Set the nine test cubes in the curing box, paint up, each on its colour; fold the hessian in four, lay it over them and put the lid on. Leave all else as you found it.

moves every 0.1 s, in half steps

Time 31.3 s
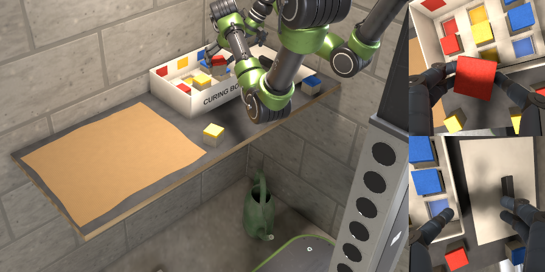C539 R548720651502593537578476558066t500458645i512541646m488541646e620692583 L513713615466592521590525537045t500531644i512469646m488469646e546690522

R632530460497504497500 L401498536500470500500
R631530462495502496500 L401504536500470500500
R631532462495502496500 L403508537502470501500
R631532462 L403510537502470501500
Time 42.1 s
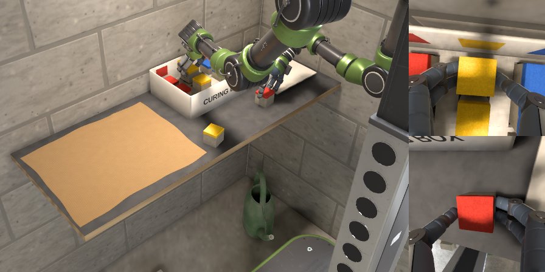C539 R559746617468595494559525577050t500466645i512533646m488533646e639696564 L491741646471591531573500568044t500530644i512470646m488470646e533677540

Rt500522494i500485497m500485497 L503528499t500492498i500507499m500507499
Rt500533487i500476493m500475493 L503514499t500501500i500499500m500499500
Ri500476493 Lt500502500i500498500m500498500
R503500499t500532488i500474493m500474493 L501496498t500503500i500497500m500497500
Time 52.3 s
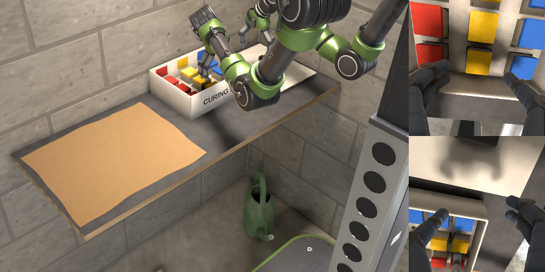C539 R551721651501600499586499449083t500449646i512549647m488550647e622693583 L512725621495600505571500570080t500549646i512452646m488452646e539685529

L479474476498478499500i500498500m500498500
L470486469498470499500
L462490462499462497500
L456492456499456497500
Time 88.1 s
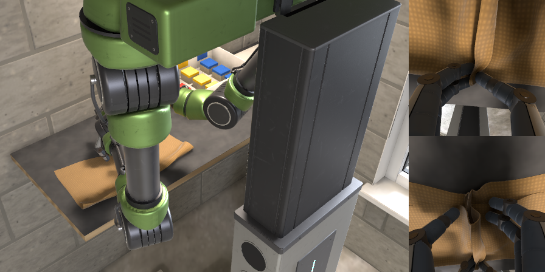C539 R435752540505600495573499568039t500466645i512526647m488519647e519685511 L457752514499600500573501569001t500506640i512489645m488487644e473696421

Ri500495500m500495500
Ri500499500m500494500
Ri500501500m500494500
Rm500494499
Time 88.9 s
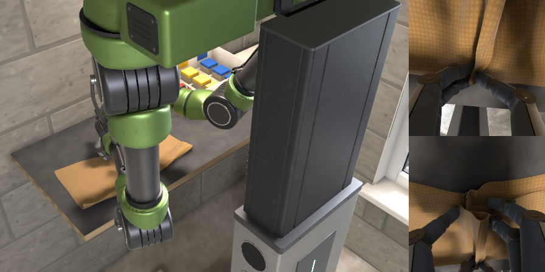C539 R435752540505600495573499568033t500466645i512524646m488508647e519685511 L457752514499600500573501569001t500506640i512489645m488487644e473696421

Rm500495500
Rm500494499
Rm500494499
Rt500502500i500499500m500498499
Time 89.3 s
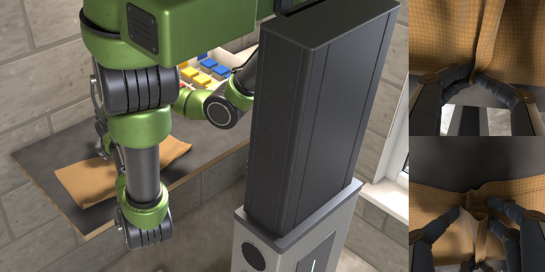C539 R435752540505600495573499568030t500466645i512524646m488503646e519685511 L457752514499600500573501569001t500506640i512489645m488487644e473696421

Rt500515497i500489497m500490495
Rt500527492i500480493m500483490
Rt500533487i500475490m500479487
Rt500525489i500480492m500482490
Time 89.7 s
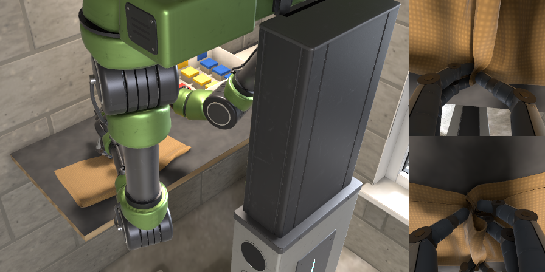C539 R435753540506600495573499568001t500482641i512506640m488495642e519685511 L457752514499600500573501569001t500506640i512489645m488487644e473696421

Ri500487496
Rt500521491
Rt500522491i500491497
Rt500523490i500491496
Ri500491496m500482490
Rt500523489
hold
R499484502501500503500i500490495 L502486501502500501500
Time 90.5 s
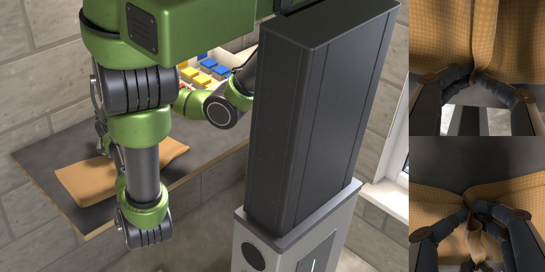C539 R435753540506600495573499568000t500482642i512502641m488495643e519685511 L457752514499600500573501569001t500506640i512489645m488487644e473696421

R497458503503500503500 L499458502503500503500
R492424504504500506500 L494422504505500504500m500519492
R490394503506502506500t500523489 L492394506508500507500i500521490
R489378502508500507500 L488378504510500508500
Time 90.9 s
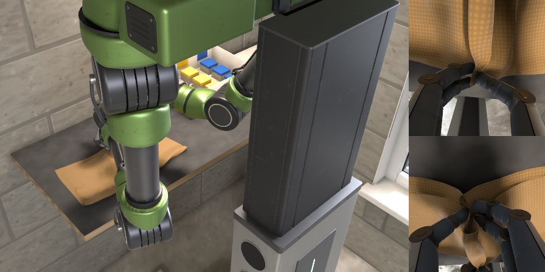C539 R434742541503600498573499568000t500483642i512502641m488495644e520686510 L456742515497600503573501569000t500505639i512489645m488489644e474696420

R489370502508500507500 L488372504509500510500
R484370505509500510500t500523489 L483370507509500510500t500482490
R477374511509500510500 L477374513511500510500i500522489
R462384519511500510500 L461382523513500511500
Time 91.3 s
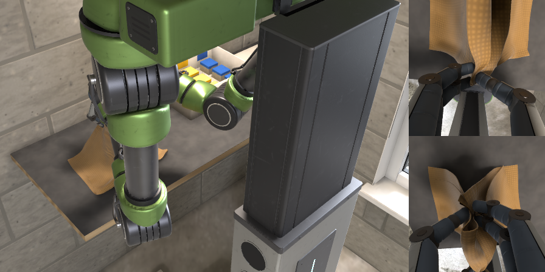C539 R431720542498600503573500568000t500483642i512502641m488496644e518685511 L453720516491599509573500569000t500505640i512489645m488489644e472696424

R444394528511500510500i500490495m500481488 L445394530513500513500m500518492
R425412536513500513500 L425414540514500513500
R409432545513500513500 L410434548516502516500
R399450550514500513500 L400452553516502516500m500518491
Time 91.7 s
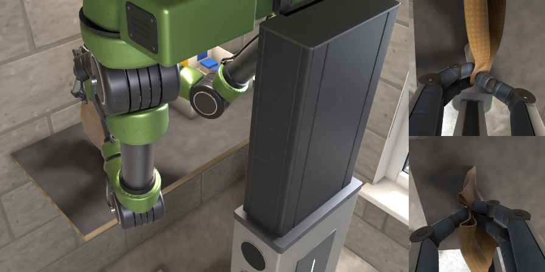C539 R419704548491599510573500568000t500483642i512502641m488496644e508678515 L441704523484597518573500569000t500505640i512489645m488490645e467694433

R394462551514500513500 L395462553516500516500t500481489
R407470544513500513500 L408472547514500513500
R427476534511500512500 L426478536511500510500
R456484523 L456484523508500507500
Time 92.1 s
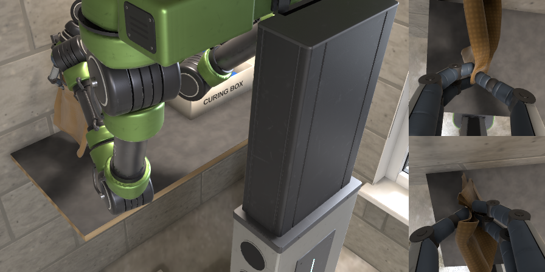C539 R402699556485597517573500568000t500483642i512502641m488496644e498668520 L424698532476594526573500568000t500505640i512489645m488490644e461691441

L480490510
hold
R503498499
hold
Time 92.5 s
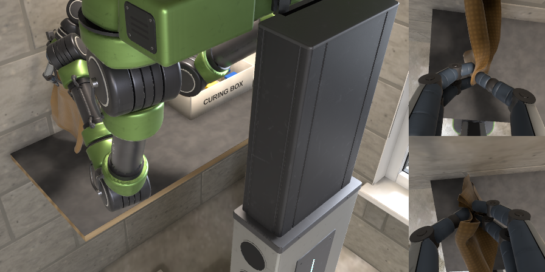C539 R399698558483597519573500568000t500483642i512501641m488496644e496667521 L421697533475593527573500568000t500505640i512489645m488490644e460691442

hold
hold
L504500499
hold
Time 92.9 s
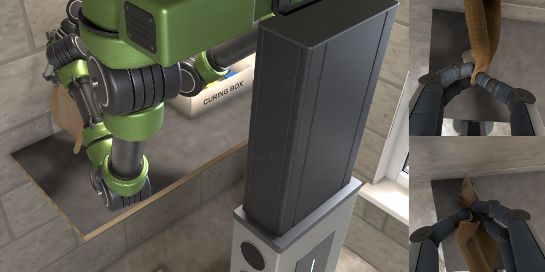C539 R399698558483597519573500568000t500483642i512501641m488496644e496667521 L421697533475593527573500568000t500505640i512489645m488490644e460691442

hold
L504498499
hold
hold
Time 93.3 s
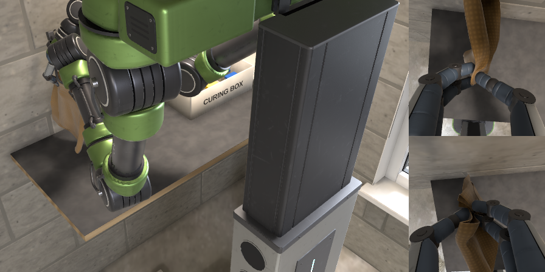C539 R399698558483597519573500568000t500483642i512501641m488496644e496667521 L422698534475593527573500568000t500505640i512489645m488490644e460691442

hold
hold
B500495500
B500487500
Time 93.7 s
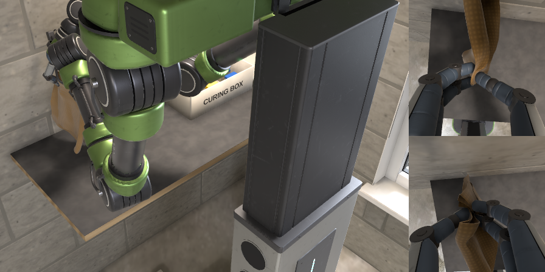C539 R400698558483597519573500568000t500483642i512501641m488496644e497667521 L422698534475593527573499568000t500505640i512489645m488490644e460691443

B500476500
B500467499
B499458499
L507498504 B499451499
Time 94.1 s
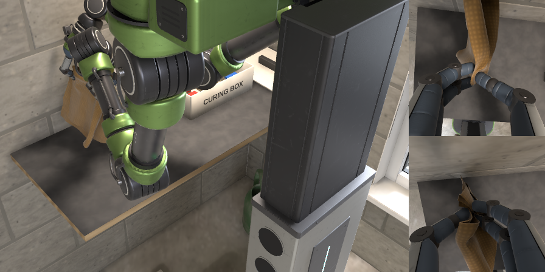C539 R411698569483597519574500568000t500483642i512501641m488496644e506667530 L434698544475593527573500568000t500505640i512489645m488490644e470691451

B499444499
B499438499
B499434499
B500432499
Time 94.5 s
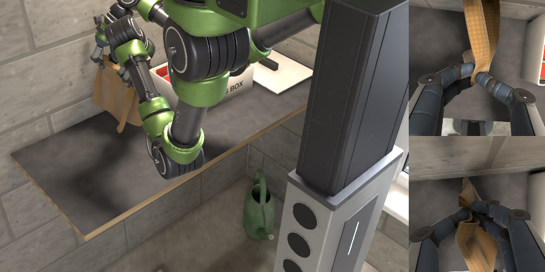C539 R431698586483597519574500568000t500483642i512501641m488496644e526667546 L454698562475593527573500568000t500505640i512489645m488490644e489691468

B500430499
B499429499
B499430499
B499434499
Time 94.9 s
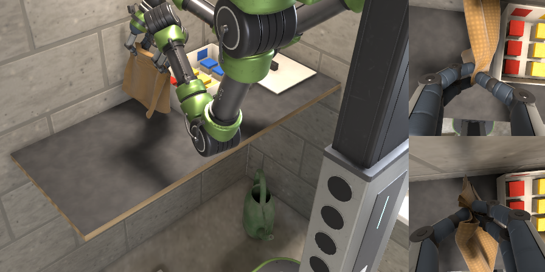C539 R454698607483597519574500567000t500483642i512501641m488496644e548667566 L476698582475593527574500568000t500505640i512489645m488490644e511691488

B499438499
B499443499
B500449499
B500456499
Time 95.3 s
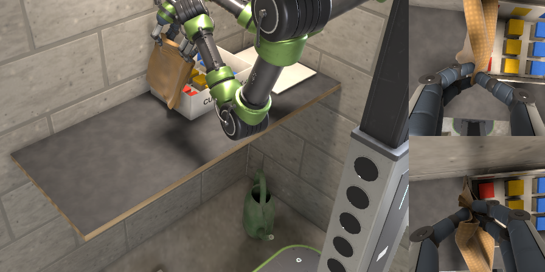C539 R472698622483597519574500567000t500483642i512501641m488496644e566667582 L494697598475593527574500568000t500505640i512489645m488490644e529691504

B499465500
B499474500
B500484500
hold
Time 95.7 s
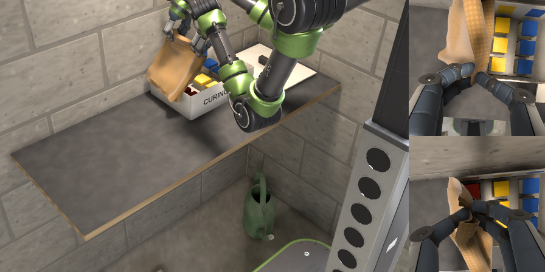C539 R480698629482597519574501567000t500483642i512501641m488496644e575667590 L502697604475593527574500568000t500505640i512489645m488490644e538691512

hold
hold
hold
hold
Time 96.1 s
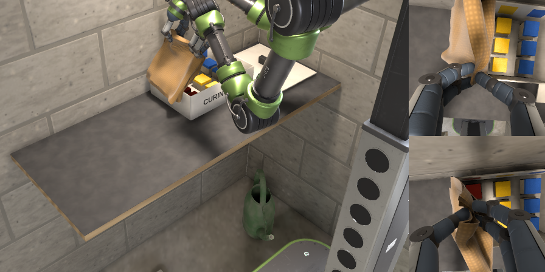C539 R478698628483597519574500567000t500483642i512501641m488496644e575667590 L501698603475593528574499568000t500505640i512489645m488490644e538691512

hold
hold
hold
hold
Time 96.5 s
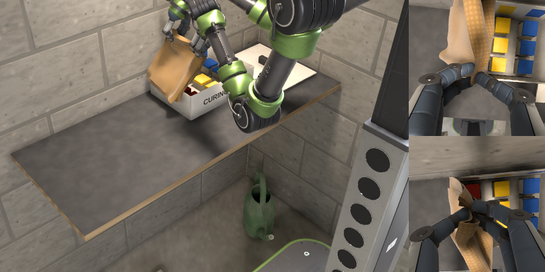C539 R479698628483597519574500567000t500483642i512501641m488496644e576667590 L501698604475593528574500567000t500505640i512489645m488490644e538691512

hold
hold
R509518503499500502500 L516506508504500506500
R518538510499498504500 L532516519508498513500
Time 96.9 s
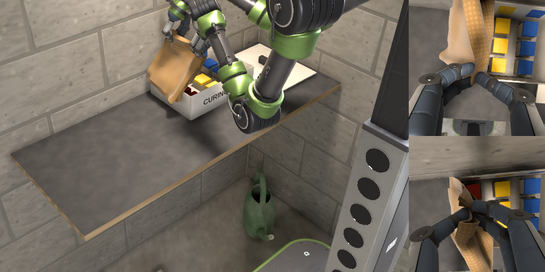C539 R479700629482597519574501567000t500483642i512501641m488496644e576667590 L502698605474592529574500568000t500505640i512489645m488490644e538691512

R528562518497498503500 L546534532509498518500
R534570524496498505500 L554548539507496517500
R538576530494498506500 L555562544504496514500
R541574535494498506500 L551568543501496511500i500523489
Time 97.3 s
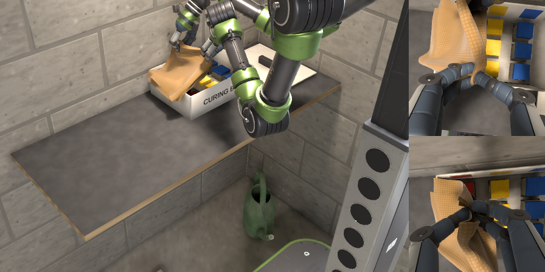C539 R485712633479597516573505568000t500483642i512501641m488496644e581671591 L510707612465588531572505569000t500505640i512489645m488490644e544693509

R535564533496498507500 L543562536497496508500
R529550527496498505500 L535550529
R520530515 L522530516
L513514506
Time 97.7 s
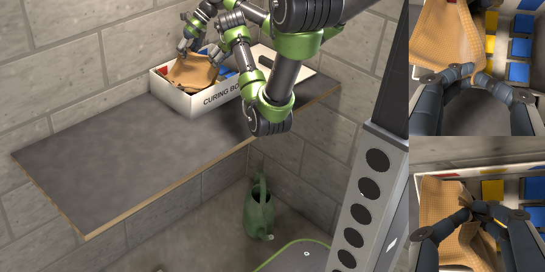C539 R489720637477596513572508569000t500483642i512501641m488496644e586674593 L515715616462588529571507570000t500505640i512489646m488490644e547693509

R504502499499500502500
hold
hold
hold
R512512515499500502500 L513512513497498503500
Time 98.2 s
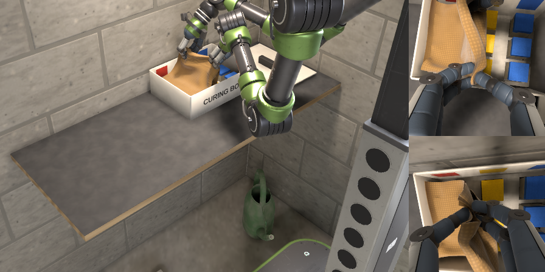C539 R489720637476596513572509569000t500483642i512501641m488496644e586674593 L515715616462588529571507570000t500505640i512489646m488490644e547693509

R524524529496498505500 L526528528492498504500
R541540548496498507500 L540546545489496502500
R548548557493498508500 L547556554489496502500
R550548559495498509500 L547556556489496502500
